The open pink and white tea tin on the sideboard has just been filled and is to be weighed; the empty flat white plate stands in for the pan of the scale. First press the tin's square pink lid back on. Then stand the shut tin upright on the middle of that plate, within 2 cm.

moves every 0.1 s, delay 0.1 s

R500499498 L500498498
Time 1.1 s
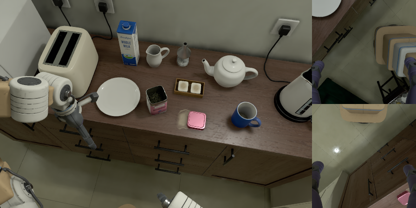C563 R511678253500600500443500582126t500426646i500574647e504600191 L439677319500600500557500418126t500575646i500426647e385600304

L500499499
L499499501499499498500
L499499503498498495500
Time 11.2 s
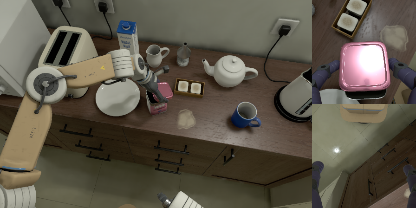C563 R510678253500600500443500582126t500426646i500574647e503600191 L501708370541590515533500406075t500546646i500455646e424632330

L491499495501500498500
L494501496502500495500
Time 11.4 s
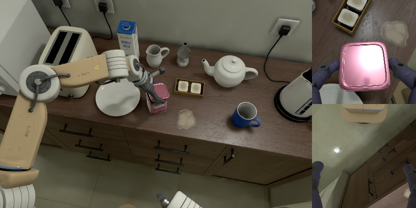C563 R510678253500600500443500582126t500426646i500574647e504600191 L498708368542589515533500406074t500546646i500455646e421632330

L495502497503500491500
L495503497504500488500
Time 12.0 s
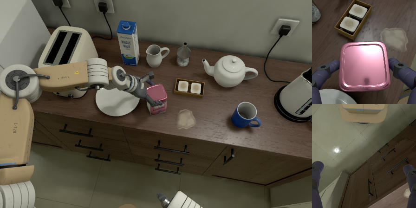C563 R510678253500600500443500582126t500426646i500574647e504600190 L496710368559578522534501406074t500546646i500455646e404640334

Le500509502
hold
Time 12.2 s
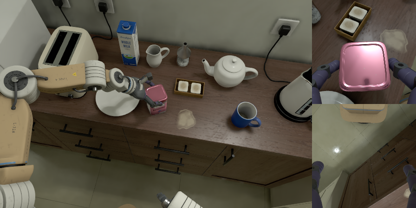C563 R511678253500600500443500582126t500426646i500574647e504600190 L496711368560577522533500406074t500546646i500455646e404642334

L500498499
hold
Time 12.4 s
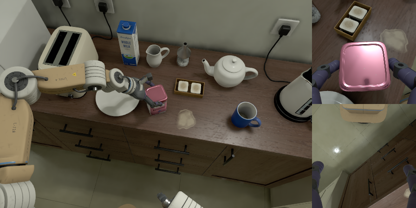C563 R511678253500600500443500582126t500426646i500574647e504600190 L496711368560577522533500406075t500546646i500455646e404642334

L500499498
L500501498
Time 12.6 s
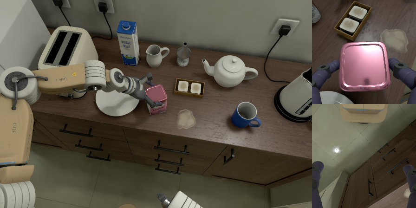C563 R510678253500600500443500582126t500426646i500574647e504600191 L497711368560577522533500406075t500546646i500455646e404642334

L499504498
L499505499
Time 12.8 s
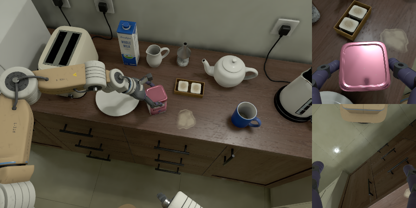C563 R510678253500600500443500582126t500426646i500574647e504600191 L497712368560577522533500406074t500546646i500455646e404642334

L499507499500500500500
L499510499
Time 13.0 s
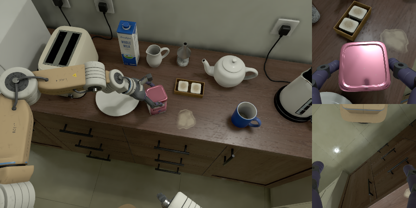C563 R510678253500600500443500582126t500426646i500574647e504600191 L497712368561576522533500406074t500546645i500455646e404643334

L499512499
L499511499
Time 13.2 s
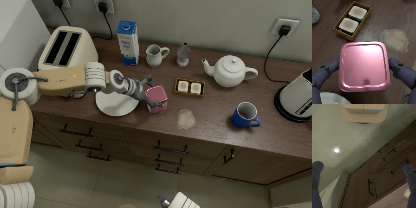C563 R510678253500600500443500582126t500426646i500574647e504600191 L497712368562576522533500406074t500546645i500455646e404643334

hold
hold
L499505499
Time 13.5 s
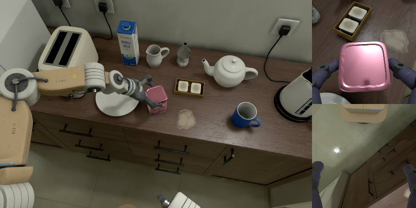C563 R510678253500600500443500582126t500426646i500574647e504600191 L497713368562576522533500406074t500546645i500455646e404644334

L499499499
L499493499
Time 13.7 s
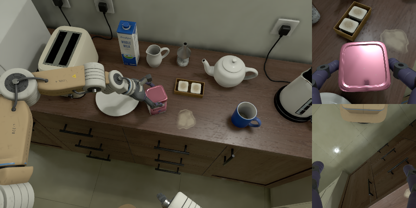C563 R511678253500600500443500582126t500426646i500574647e504601191 L497712368561576522533500406074t500546645i500455646e404643334

L499489498
L500489497
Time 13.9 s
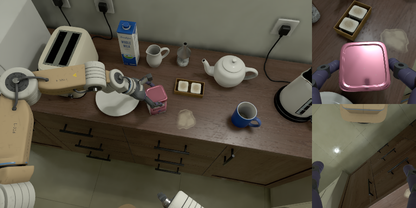C563 R511678253500600499443500582126t500426646i500574647e504600191 L496712368560577522533500406074t500546645i500455646e404642334

L499492497
hold
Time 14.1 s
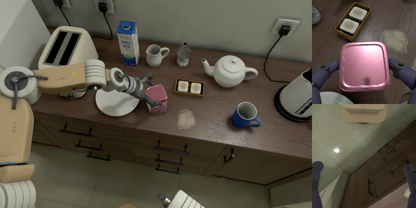C563 R511678253500600500443500582126t500426646i500574647e504600190 L497710368560577521533500406074t500546645i500455646e403642334

hold
hold
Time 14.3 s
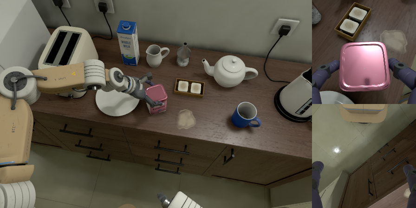C563 R510678253500600500443500582126t500426646i500574647e504600190 L496710368560577522533500406074t500546645i500455646e403642334

hold
hold
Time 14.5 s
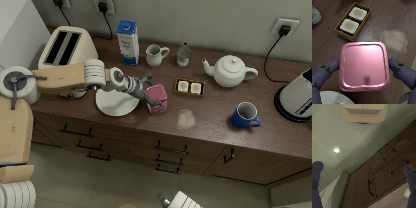C563 R511678253500600500443500582126t500426646i500574647e504600190 L496710368560577522533500406074t500546645i500455646e403642334

L500501498t500470495i500545488
L500504498t500478498i500534494
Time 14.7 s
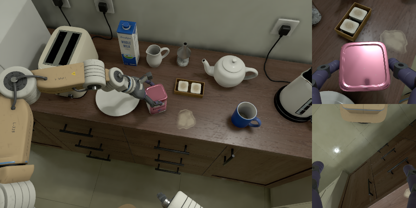C563 R510678253500600500443500582126t500426646i500574647e504600190 L497710368560577522533500406074t500546645i500455646e403642334

L499504498t500492500i500512500
Lt500501500i500499500
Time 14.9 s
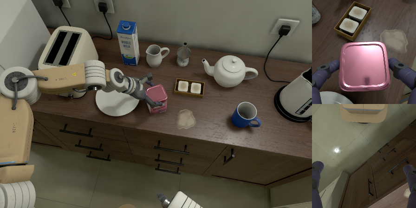C563 R511678253500600500443500582126t500426646i500574647e504600190 L497712368560577521533500406075t500547645i500455646e404643334

Lt500502500i500497500
Lt500504500i500495500
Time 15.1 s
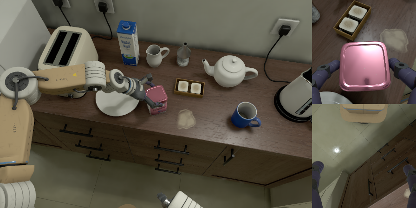C563 R510678253500600500443500582126t500426646i500574647e504600190 L497712368560577522533500406079t500548646i500453647e403643334

Lt500506500i500494500
L499500499t500504500i500496500
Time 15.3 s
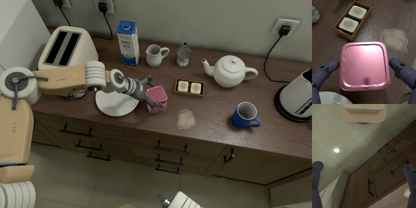C563 R510678253500600500443500582126t500426646i500574647e504600190 L497712368560577522533500406085t500552646i500449647e403643334

L500508499
L500516499t500493500i500505500
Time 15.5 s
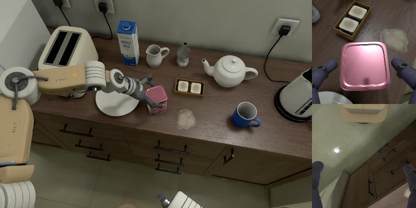C563 R510678253500600500443500582126t500426646i500574647e504600191 L497712368561577522533500406089t500554646i500448647e404643334

L499519498
L499517498i500505500
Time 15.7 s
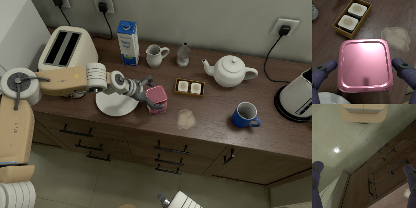C563 R511678253500600500443500582126t500426646i500574647e504600191 L497717368560577522533500406083t500550646i500450647e404645335

L499508498i500504500
L500501498t500491500i500515499
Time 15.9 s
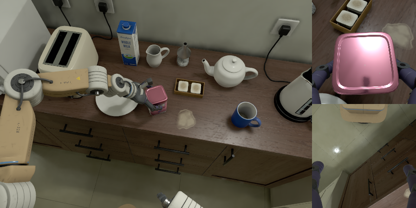C563 R511678253500600500443500582126t500426646i500574647e504600191 L496721368560577521533500406077t500547646i500453647e405647335

L500498498t500500501i500505500
Lt500494500i500513499
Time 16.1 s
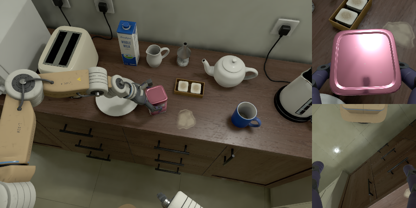C563 R510678253500600500443500582126t500426646i500574647e504600190 L497721368560577522533500406070t500544646i500458646e405647335

Lt500485499i500524496
Lt500478497i500532493
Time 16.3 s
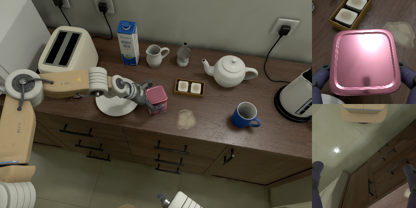C563 R511678253500600500443500582126t500426646i500574647e504600190 L496721368560577522533500406068t500544646i500459646e405647335

Lt500479497
Lt500475495i500535491
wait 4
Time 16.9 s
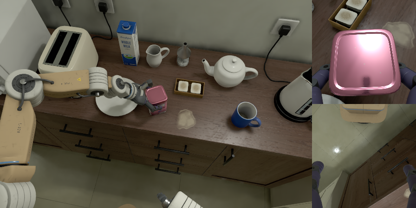C563 R511678253500600500443500582126t500426646i500574647e504600190 L497721368560577522533500406067t500543646i500459646e405647335

hold
L500497500
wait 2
